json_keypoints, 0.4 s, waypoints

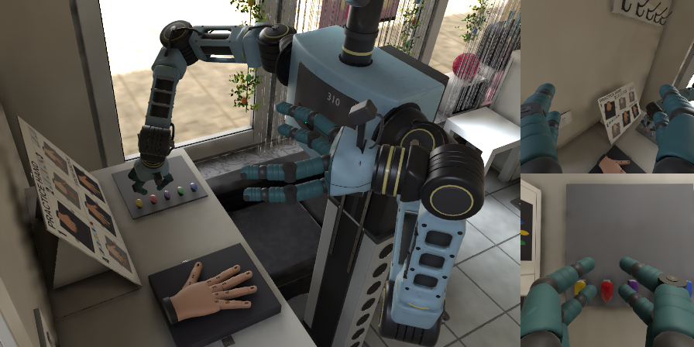R 398 -329 964, -2 -41 -91, -100 5 0, 26, tips 19 -21 132, 19 21 131, -19 21 131, -19 -21 131. L 411 230 1451, 61 -79 -10, -78 -62 11, 112, tips 19 66 131, 19 -66 131, -19 -66 131, -19 66 131. Base. Camera 695 618 1804, -44 -63 -63, -85 53 6
{"right": {"points": [400.9, -279.8, 1073.5, 421.5, -330.6, 964.3, 375.2, -328.4, 964.4], "thumb": [18.6, -21.1, 131.6], "index": [18.6, 21.4, 131.3], "middle": [-18.6, 21.2, 131.0], "ring": [-18.6, -21.2, 130.9]}, "left": {"points": [337.8, 324.5, 1463.1, 359.6, 189.4, 1458.5, 462.2, 270.7, 1444.5], "thumb": [18.6, 66.1, 131.0], "index": [18.6, -66.2, 131.0], "middle": [-18.6, -66.2, 131.0], "ring": [-18.6, 66.2, 131.0]}, "base": [0.0, 0.0, 0.000]}

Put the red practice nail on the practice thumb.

{"right": {"points": [402.3, -279.5, 1047.5, 422.4, -330.4, 938.3, 376.3, -327.8, 938.4], "index": [18.6, 21.5, 131.2], "middle": [-18.6, 21.0, 130.9], "ring": [-18.6, -20.9, 130.8]}, "left": {"points": [337.6, 324.5, 1463.1, 359.5, 189.4, 1458.5, 462.1, 270.7, 1444.6]}, "base": [0.1, -0.1, 0.000]}
